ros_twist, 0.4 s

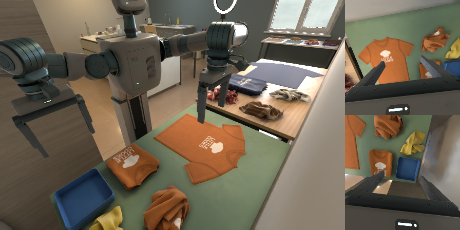R 353 -494 359, 0 1 -100, 0 -100 -1, 128. L 601 -65 362, 0 1 -100, 0 -100 -1, 128. Base. Camera 852 -520 699, -59 57 -57, 72 70 -4

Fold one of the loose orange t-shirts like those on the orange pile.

right_twist: {linear: {x: 0.001, y: 0.014, z: 0.006}, angular: {x: -0.01, y: 0.00, z: 0.00}}
right_gripper: {position: 0.128}
left_twist: {linear: {x: 0.000, y: 0.014, z: 0.001}, angular: {x: -0.01, y: 0.00, z: 0.00}}
left_gripper: {position: 0.128}
cmd_vel: {linear: {x: 0.000, y: 0.212}, angular: {z: 0.001}}
